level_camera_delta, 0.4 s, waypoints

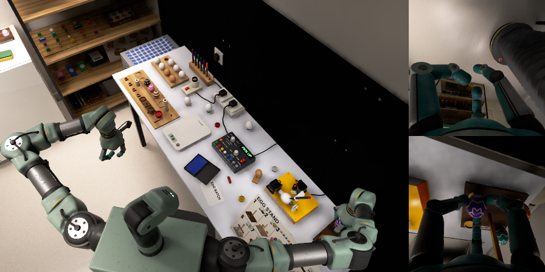R 576 1307 475, 0 100 -1, 32 -1 -95, 34, tips 0 -26 146, 22 12 146, -21 12 146. L -360 1095 695, 0 100 0, 98 0 -20, 10, tips 0 0 147, 16 -10 109, -16 -10 108. Base. Camera 1362, 0 81 58, 100 0 0

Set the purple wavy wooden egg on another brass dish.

R500505501500500500485t500508497i492495497m508494496 L500500500500500500501t500500500i500500500m500500500 B500500500
